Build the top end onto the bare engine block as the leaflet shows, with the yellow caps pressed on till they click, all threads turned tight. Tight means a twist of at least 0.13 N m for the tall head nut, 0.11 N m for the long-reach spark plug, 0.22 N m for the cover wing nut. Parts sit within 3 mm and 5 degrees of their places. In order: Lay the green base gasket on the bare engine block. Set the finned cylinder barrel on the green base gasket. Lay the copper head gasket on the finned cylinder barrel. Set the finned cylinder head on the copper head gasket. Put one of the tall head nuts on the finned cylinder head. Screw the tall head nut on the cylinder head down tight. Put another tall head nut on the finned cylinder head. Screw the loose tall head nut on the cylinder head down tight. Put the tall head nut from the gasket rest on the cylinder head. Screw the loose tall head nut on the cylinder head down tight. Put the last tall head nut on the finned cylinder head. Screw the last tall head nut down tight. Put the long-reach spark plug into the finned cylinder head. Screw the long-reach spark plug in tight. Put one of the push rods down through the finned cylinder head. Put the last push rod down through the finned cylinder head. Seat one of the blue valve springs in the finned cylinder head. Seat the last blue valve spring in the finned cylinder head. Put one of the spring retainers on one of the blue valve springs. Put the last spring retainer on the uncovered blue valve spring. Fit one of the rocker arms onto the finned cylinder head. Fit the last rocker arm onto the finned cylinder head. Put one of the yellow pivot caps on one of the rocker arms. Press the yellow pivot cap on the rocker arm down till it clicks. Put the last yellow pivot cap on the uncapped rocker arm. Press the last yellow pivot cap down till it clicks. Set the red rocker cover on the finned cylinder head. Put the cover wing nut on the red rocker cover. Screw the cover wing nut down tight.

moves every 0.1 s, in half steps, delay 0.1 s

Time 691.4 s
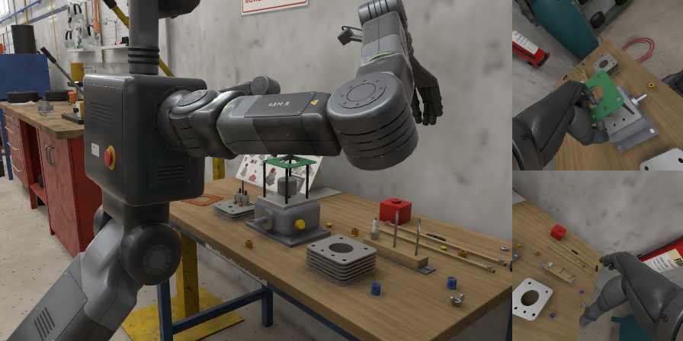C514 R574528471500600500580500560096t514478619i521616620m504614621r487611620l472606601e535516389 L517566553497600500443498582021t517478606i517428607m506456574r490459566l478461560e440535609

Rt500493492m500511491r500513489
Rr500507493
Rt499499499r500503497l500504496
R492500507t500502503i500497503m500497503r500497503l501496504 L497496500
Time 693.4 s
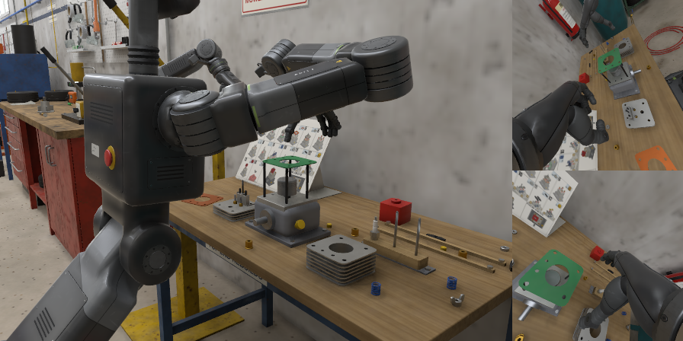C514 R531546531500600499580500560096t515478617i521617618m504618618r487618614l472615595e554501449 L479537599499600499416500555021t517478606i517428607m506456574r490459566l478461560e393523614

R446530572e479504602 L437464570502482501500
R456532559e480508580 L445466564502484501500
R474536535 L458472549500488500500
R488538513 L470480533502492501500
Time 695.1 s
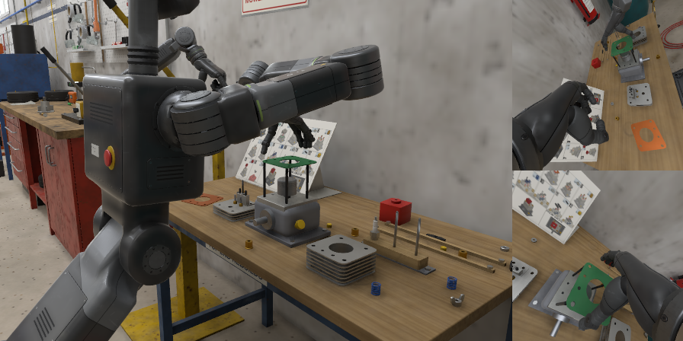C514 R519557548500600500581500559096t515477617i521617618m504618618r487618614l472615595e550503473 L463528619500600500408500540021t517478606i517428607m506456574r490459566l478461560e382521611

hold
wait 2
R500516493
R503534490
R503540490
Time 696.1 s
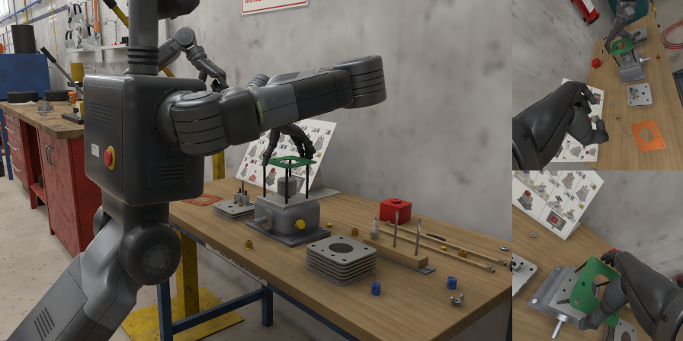C514 R519565547500600500581500559096t515477617i521617618m504618618r487618614l472615595e551508472 L463528619500600500408500540021t517478606i517428607m506456574r490459566l478461560e382521611

Rt500502501i500497502m500498502r500498502l500497502
Rt500505503i500494504m500495504r500496503l500495504
Rr500496503
Ri500493504m500494503r500495503l500495504
Ri500493504m500494503r500495503l500495503
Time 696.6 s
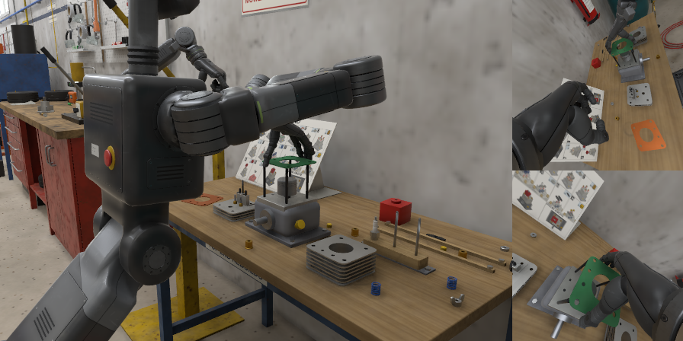C514 R519565547500600500581500559096t515480619i521612621m504614622r488615617l472611598e551508472 L463528619500600500408500539021t517478606i517428607m506456574r490459566l478461560e382521611

Rt500497498i500498501m500494503r500495503l500495503
Rm500495502r500495503l500495503
Rm500495501r500495502l500498502
Rm500495500r500494501
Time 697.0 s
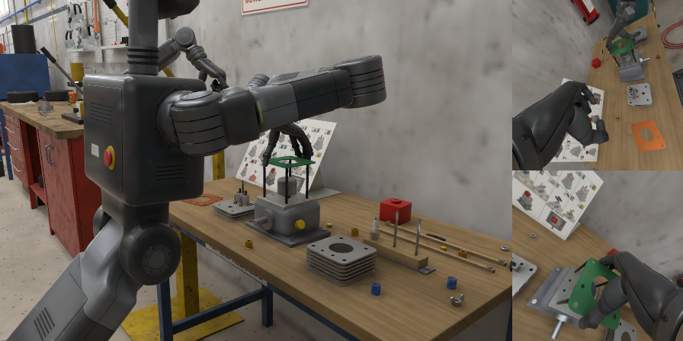C514 R519565547500600501581500559096t515478617i521609623m504607625r488609621l472604602e551508472 L463528619500600500408500540021t517478606i517428607m506456574r490459566l478461560e382521611

Ri500499500m500499500r500494500l501498501
Rt500505502i500495502r499500500l501496502
Rt499509504i500493503m500499501r500499500l500498501
Ri500494502
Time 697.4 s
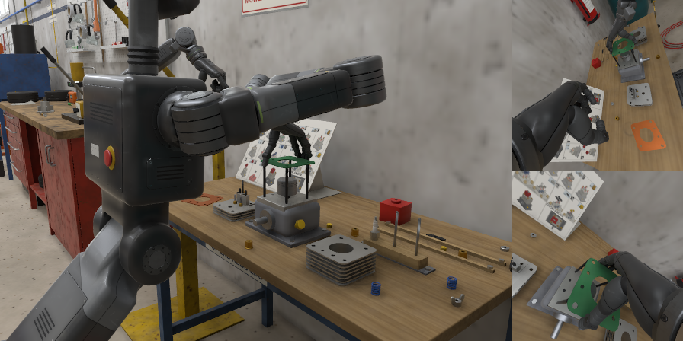C514 R519565547500600501581500559096t516477617i521608623m504605625r487605621l473600605e551508472 L463528619500600500408500540021t517478606i517428607m506456574r490459566l478461560e382521611

Rm500497500
Rt498506501i500492502r500496501
hold
hold
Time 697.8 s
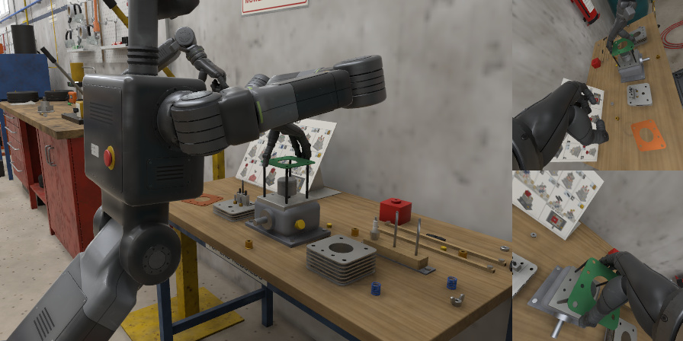C514 R519565547500600500581500559096t516480619i521608623m504605625r487606621l472598606e551508472 L463528619500600500408500540021t517478606i517428607m506456574r490459566l478461560e382521611

hold
R500492497
R498488499
R496490512502500501500
R495496524504498501500
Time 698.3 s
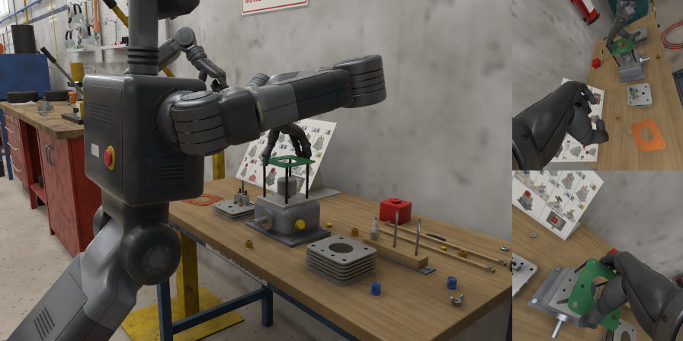C514 R519564547500600500581500559096t515480618i521607623m504605625r487606621l472598605e551507472 L463528619500600500408500540021t517478606i517428607m506456574r490459566l478461560e382521611

R496498519
Rt498505502i500494503m500497501r501496501
hold
hold
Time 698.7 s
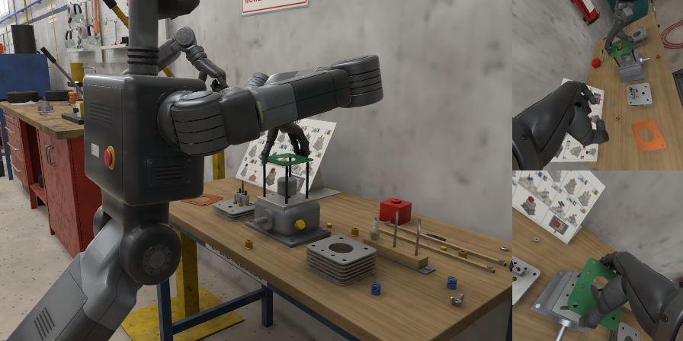C514 R518564551499600502580499560096t515479618i521608623m504605625r487606621l472599605e550508474 L463528619500600500408500540021t517478606i517428607m506456574r490459566l478461560e382521611

hold
hold
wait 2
R500496493503500502500
R504496488506502505500
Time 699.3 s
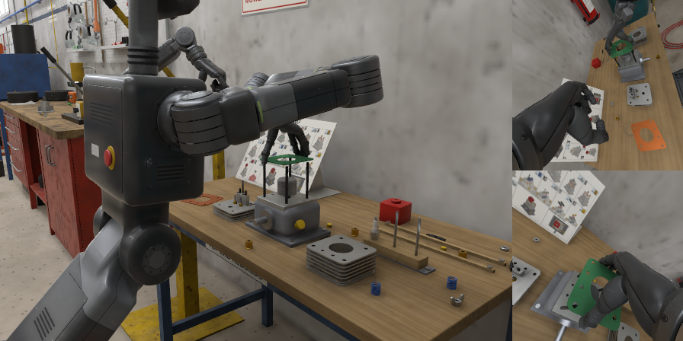C514 R519564551499600502580499560096t515479618i521608624m504605625r488606621l472599605e550508474 L463528619500600500408500540021t517478606i517428607m506456574r490459566l478461560e382521611

R503498490t498505501
R502504494503500502500
R500508497
R500512497
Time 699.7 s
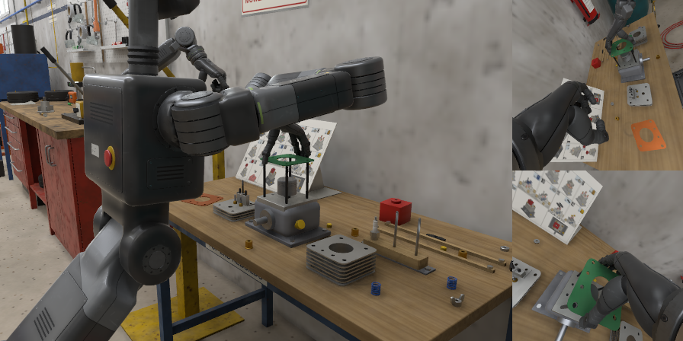C514 R519564550497600505580499559096t515479618i521607624m504605625r488606621l472599605e552509472 L463528619500600500408500540021t517478606i517428607m506456574r490459566l478461560e382521611

R500526497
R500544497
R500554497
R500556497
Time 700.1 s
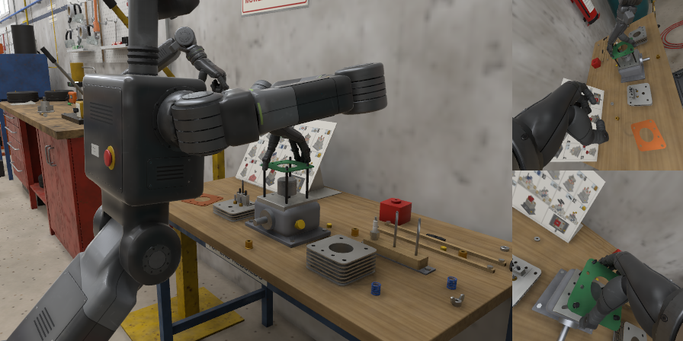C514 R519570550497600505580499559096t515479618i521607624m504605625r488606621l472599605e552512472 L463528619500600500408500539021t517478606i517428607m506456574r490459566l478461560e382521611

R500554497
R500554497
R500546497
R500536497
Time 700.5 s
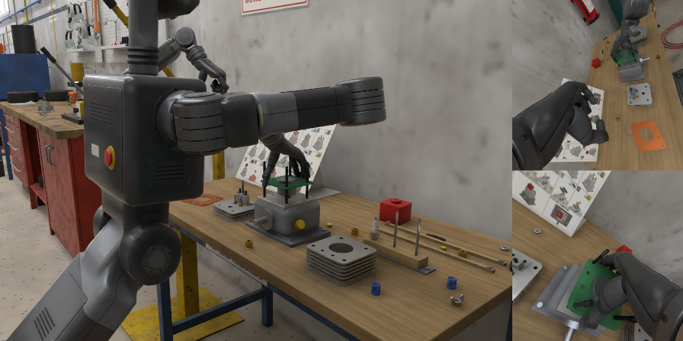C514 R519581550497600505580499559096t515479618i521607624m504605625r488606621l472599605e552519474 L463528619500600500408500540021t517478606i517428607m506456574r490459566l478461560e382521611

R500518497
R500506497
hold
Rt500505502i500495502m500498500r500496501
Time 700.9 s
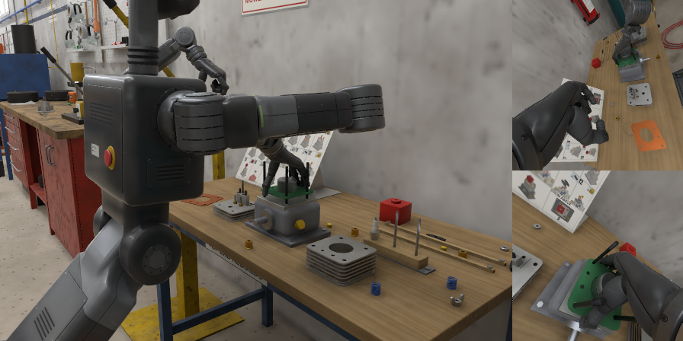C514 R519586550497600505580499559096t515479618i521607624m504605625r488606621l472599605e552522474 L463528619500600500408500540021t517478606i517428607m506456574r490459566l478461560e382521611

hold
Rt500502501i500497501m500499500r500498501l500501500
Rt499500500i500499500m500500501r500501500
Rt499499499i500501499m500501500
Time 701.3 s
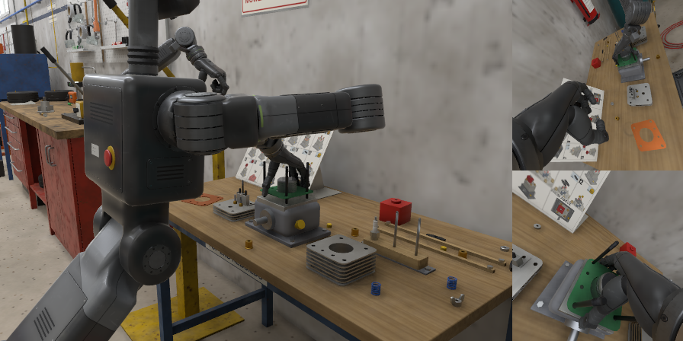C514 R519586550497600505580499559096t515478618i521607624m504605625r488606621l473599605e552522474 L463528619500600500408500540021t517478606i517428607m506456574r490459566l478461560e382521611

Rt498499499i500503498m500502499r500502500
Rt501498499m500503499r500503499
R501498496t500498498i500506497m500503498r500503499l500501499
Rt500496497i500512493m500508495r500508495l499508495
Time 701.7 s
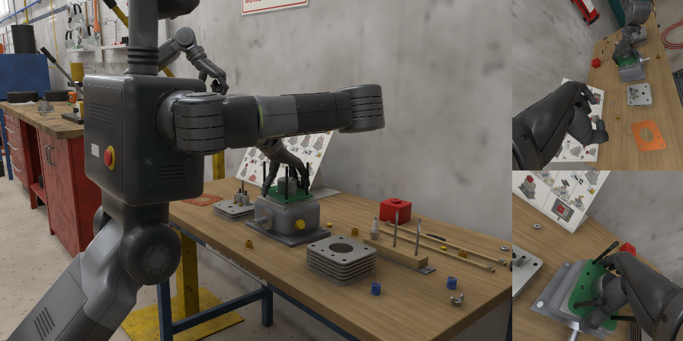C514 R519586550497600505580499559096t515476616i521607624m504607625r488608621l473599605e552522474 L463528619500600500408500539021t517478606i517428607m506456574r490459566l478461560e382521611

Rt500499499i500513493m500509495r500508495l499513492
Rt500502501i500509494l500513492
Rt501504503l499510492
Rt502504502l499507493
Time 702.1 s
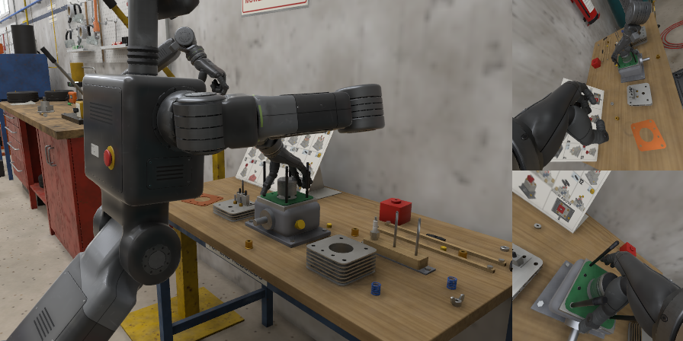C514 R519587550497600505580499560096t515476616i521616620m504616620r488617616l473612596e552522474 L463528619500600500408500539021t517478606i517428607m506456574r490459566l478461560e382521611

Rt502502501l498507493
Rt500501501l498507493
Rt499500500i501503497l498507493
Rl498505495
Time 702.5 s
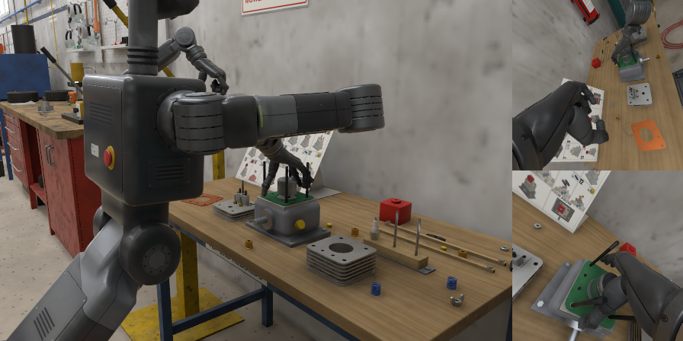C514 R519587550497600505580499560096t516478618i521616620m504617620r488617616l472616593e552522474 L463528619500600500408500540021t517478606i517428607m506456574r490459566l478461560e382521611

R502494497l498504496
R502472497l498502498
R502448497l499500500
R502434497l499499501
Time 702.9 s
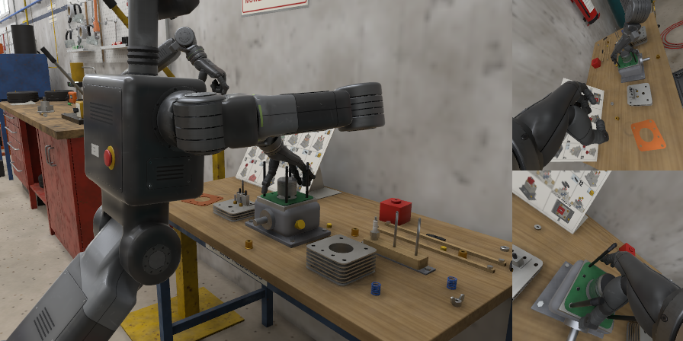C514 R519584550497600505580499560096t515478617i521615620m504617620r488617616l471620590e552521474 L463528619500600500408500539021t517478606i517428607m506456574r490459566l478461560e382521611

R502432497l499498502
R500432497l500496503
R500434497l501497503
R498434499
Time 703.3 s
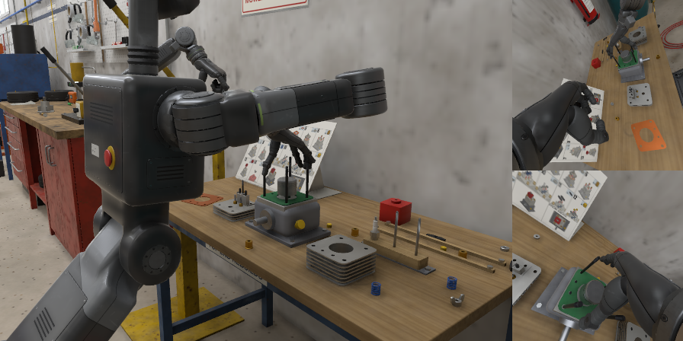C514 R519570550497600505580499559096t515478617i521615620m504617620r488617616l471614595e552513472 L463528619500600500408500540021t517478606i517428607m506456574r490459566l478461560e382521611

R498438499
R500460497
hold
hold
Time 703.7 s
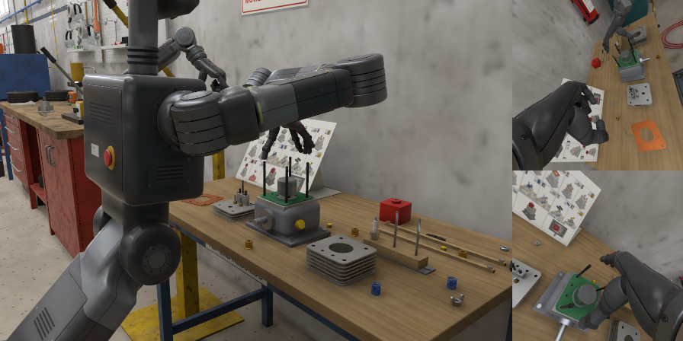C514 R519561550497600505580499559096t515478617i521615620m504617620r488617616l472614595e551507471 L463528619500600500408500540021t517478606i517428607m506456574r490459566l478461560e382521611

hold
Ri500503498
Rt500502502i501500500m501498501r500491503l500498501
Rt500505504i502495502m501495503r500464502l501479510
Rt500509505i502492503m502492504r501430476l504444505
Rt500508504i502494503m502492505r502436456l507430478
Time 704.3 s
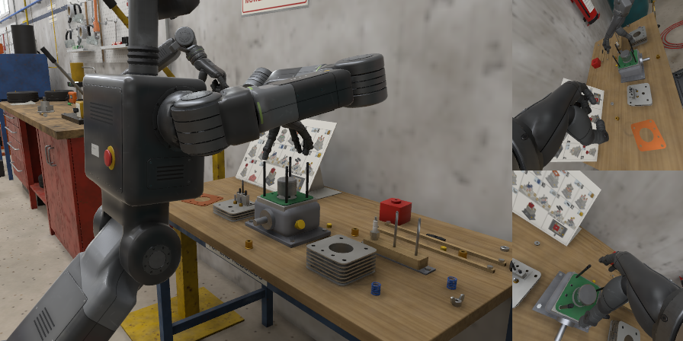C514 R519561550497600505580499559096t515481620i522610623m505613622r488592619l473601603e552507471 L463528619500600500408500540021t517478606i517428607m506456574r490459566l478461560e382521611

Rr501464455l505450456
Rl502482461
Rm500499500r501499488l501498483
Rl501500498
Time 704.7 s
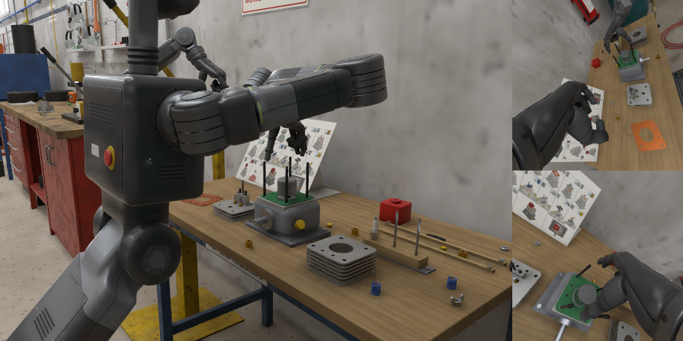C514 R519561550497600505580499559096t515488623i524606624m506607626r490540570l478539562e552507471 L463528619500600500408500540021t517478606i517428607m506456574r490459566l478461560e382521611

Rr500501496l501500498
hold
R512490481499500502500t500505501i500491501m500494500r500500499
R533478450492500507500t500511501i500486501m500489500l500500499
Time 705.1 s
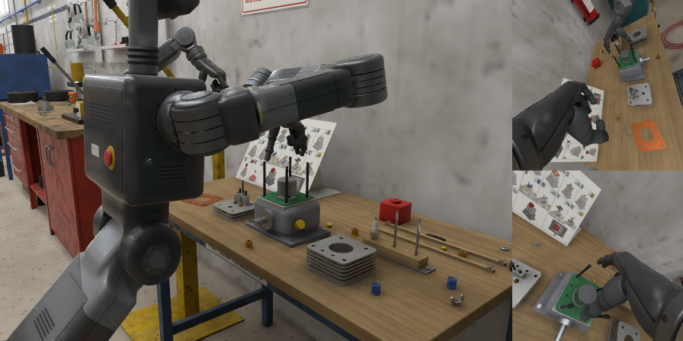C514 R519561549497600505580500560096t515488623i524605624m506606625r490540566l479539561e552507471 L463528619500600500408500540021t517478606i517428607m506456574r490459566l478461560e382521611

R548474423490500510500t500511501i500486500m500488500
R554482411488500513500t500513500i500488500m500488500
R555500414488500513500t500513500i500488500m500488500
R554520418488500513500t500513500i500494500m500488500
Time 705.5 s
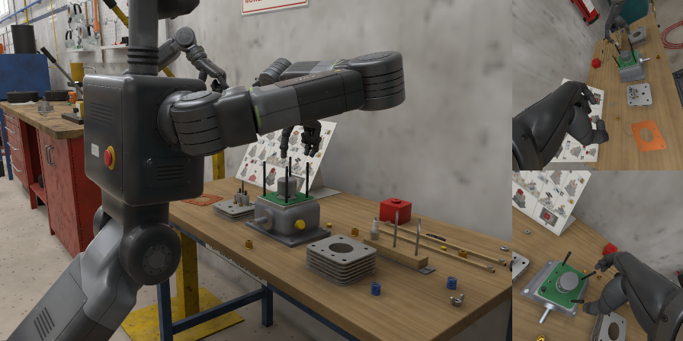C514 R530557532488599497580511559067t515505624i524585625m506589625r490540566l479539560e556507450 L463528618500600500408500540021t517478606i517428607m506456574r490459566l478461560e382521611

R550538423488500513500t500506500i500495500m500490500e504524411
R546550425488500513500t500505500i500497500m500495500
R545554426489500512500t500503500i500497500m500497500
R545560426489500512500t500504500l500500499
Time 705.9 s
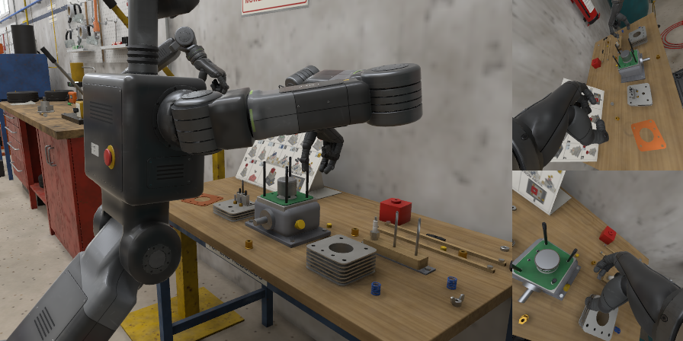C514 R538565519480598490579522558053t515512624i524580625m506580625r490540566l479539560e556511437 L463528619500600500408500539021t517478606i517428607m506456574r490459566l478461560e381521611

R547560428489500512500t500501500i500499500
R546562429488500513500t500502500i500498500m500498500
R544560431489500512500t499500500i500499500m500499500
R545560434489500512500t499500500
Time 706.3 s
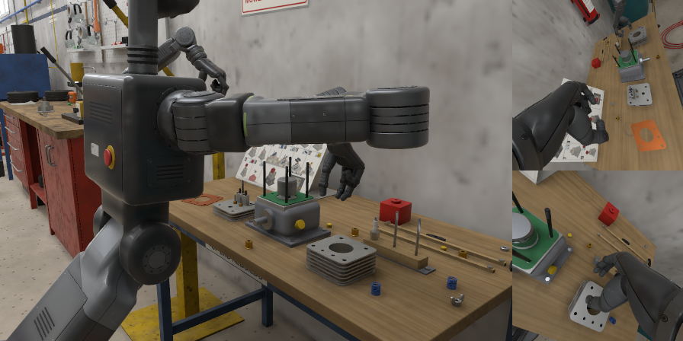C514 R547578504472594482576534556049t515515624i524578625m506578625r490540566l478539559e554519422 L463528619500600500408500539021t517478606i517428607m506456574r490459566l478461560e381521611

R541560436490500510500t500499500i500501500m500501500
R539562442490500510500t501500500
R528558456492500507500
R515550476
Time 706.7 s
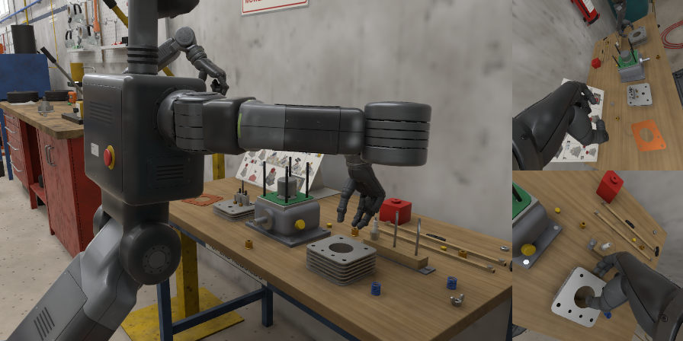C514 R555590492465590475573543553049t515515624i524579625m506579625r490540566l478539559e551524412 L463528619500600500408500540021t517478606i517428607m506456574r490459566l478461560e381521611

R504536491
hold
hold
hold
